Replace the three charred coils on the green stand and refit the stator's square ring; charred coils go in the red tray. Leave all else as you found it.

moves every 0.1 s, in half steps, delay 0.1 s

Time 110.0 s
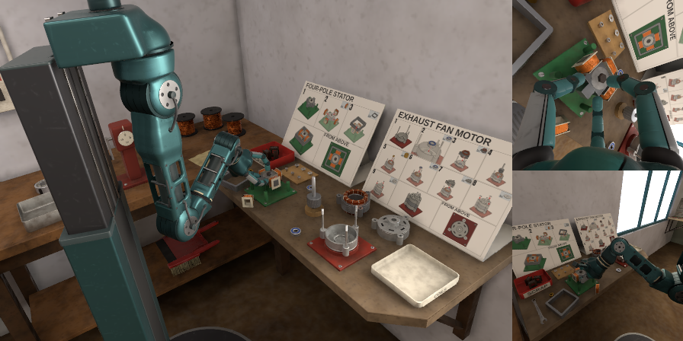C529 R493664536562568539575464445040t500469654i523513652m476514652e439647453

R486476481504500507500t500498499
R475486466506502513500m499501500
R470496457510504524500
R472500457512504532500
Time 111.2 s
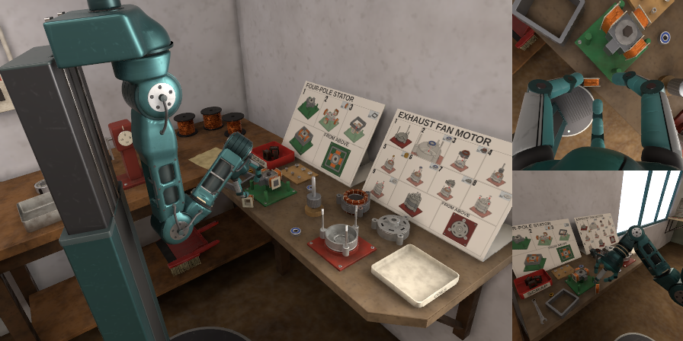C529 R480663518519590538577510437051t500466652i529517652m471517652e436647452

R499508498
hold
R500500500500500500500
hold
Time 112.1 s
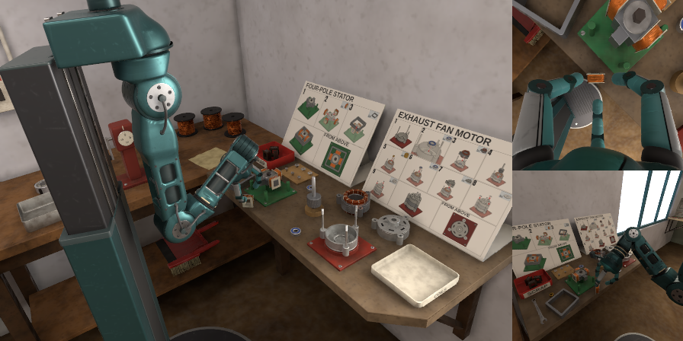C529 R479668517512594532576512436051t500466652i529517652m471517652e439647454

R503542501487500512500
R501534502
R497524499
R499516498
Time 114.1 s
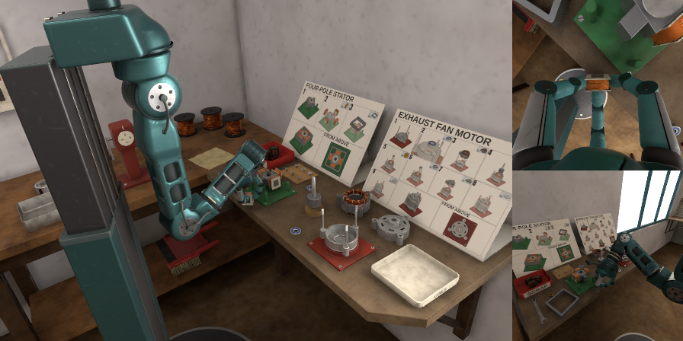C529 R479673518506597524571512431022t500474652i523514652m497502643e441647456

R505458530498564501500t500514495i483490492m496502502
R508470537498572501500t500512496i485491494m496502502
R509478543502572499500t500511496i487492494m496502502
R508494539503560497500t500511496i487492495m496502502
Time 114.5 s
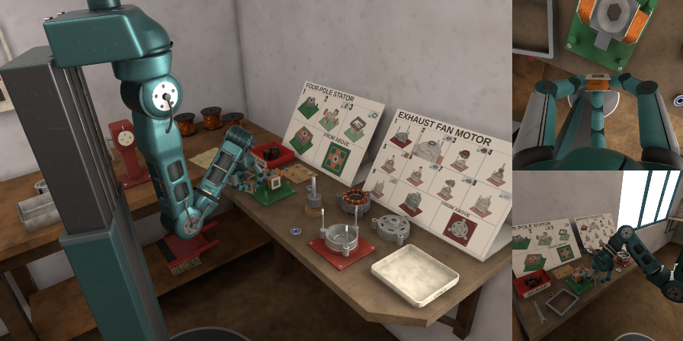C529 R481664524516597517532511406026t500473652i524514652m492505646e442647457

R508512531503542497500t500510496i488493495
R506522519503524497500m498501501
R506524511
R508518504
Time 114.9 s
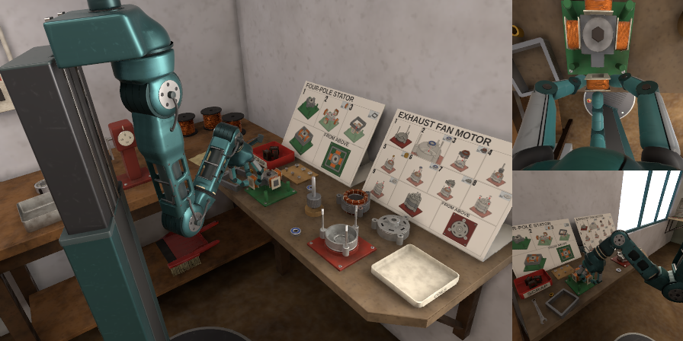C529 R483666530521597513506512401028t500473652i524514652m489507648e442647457

R508508504t500511496i487492495
R505502503
R503500501
hold
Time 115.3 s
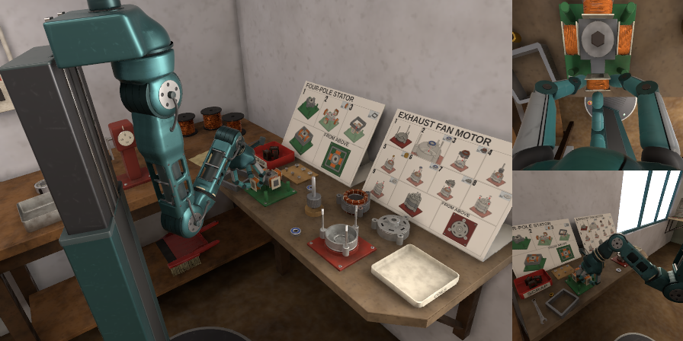C529 R484668531522597514506513401029t500473652i524514652m488507648e441647457

hold
R503500503500502500500
R506500506500504500500
R509500508
R511500509
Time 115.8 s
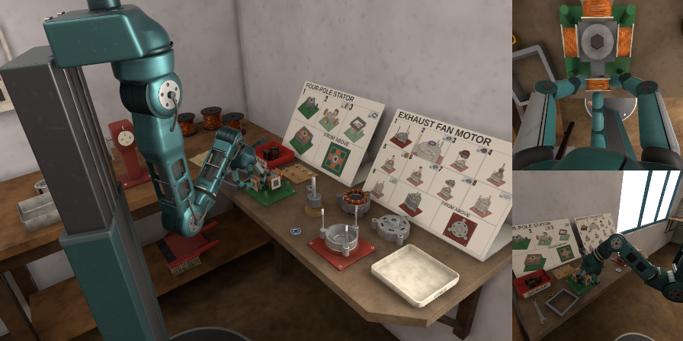C529 R485669531522597513504513401029t500473652i524514652m488507648e442647457

R516500510
R518500511
R518500511t500508497i490493496m498501501
R513500508
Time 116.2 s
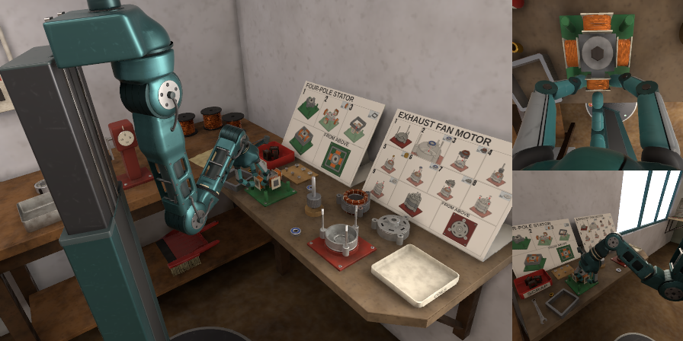C529 R488669534522597513504513401029t500473652i524514652m488507648e444647461

hold
Rt500510497i487492495m501499499
Rt500511496i486491494m503498498
hold
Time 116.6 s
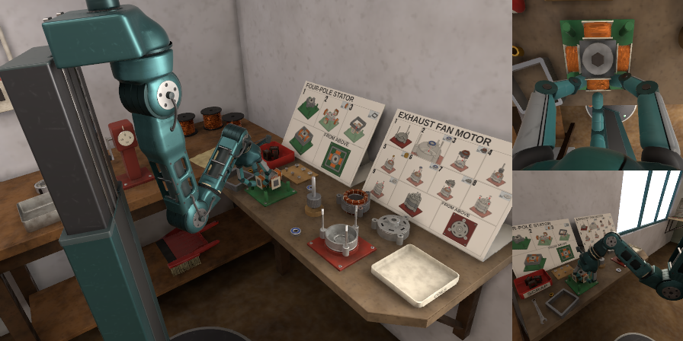C529 R489669534522597513504513401029t500473652i524514652m487507648e445647461

Rt500508498i489493496m501499500
R505498503t500503499i496498499m499501501
R506496505t500499500i501500500m498501501
R506496505t500499500i501501500m497502501
R506494505t500498500i502501500m497502501
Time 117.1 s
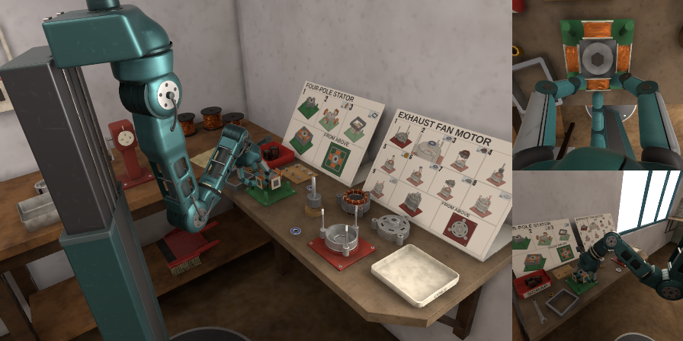C529 R489669534521597513504512401030t500473652i525514653m488507648e445647462

Rt500497500i502501500m497502500
Rt500494500i505503500m492505501
R506492505t500486500i512507500m484509503
R506486505502500499500t500479500i519511500m479512504
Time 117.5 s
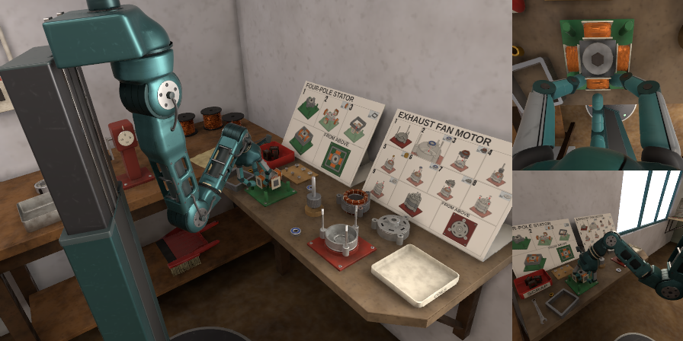C529 R489668534521597513504512401039t500469652i526515652m482511649e445647462

R505480503t500476499i525514499m479512503
R505474503t500473499i525514498m480511501
R509472508503502497500t500469498i526515497m482511500
R507478508503502497500t500470497i525514497m483510500
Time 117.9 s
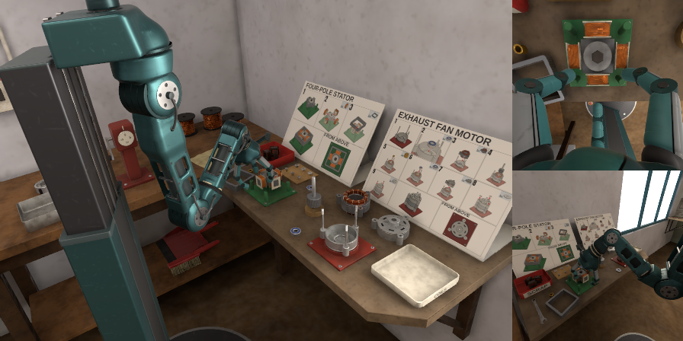C529 R489664534522597514504513401096t500441652i552530651m456525653e446647464

R500488506504500499500t500488500i511507500m483510500
R494488506504500499500t500497502i503502502m486508500
R490490507503500497500t500502503i498499503
R487490512505500496500t500502502
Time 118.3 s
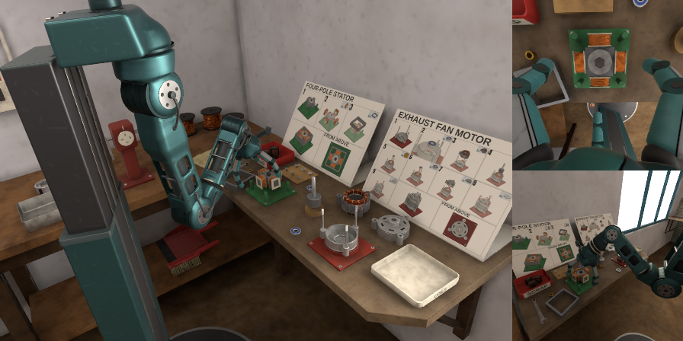C529 R489661536523596516504516401136t500422651i568539651m436537653e446647464

R485494519507498496500i498499501
R483494524508498498500t500501500
R479494528510498497500
R476496529511498496500
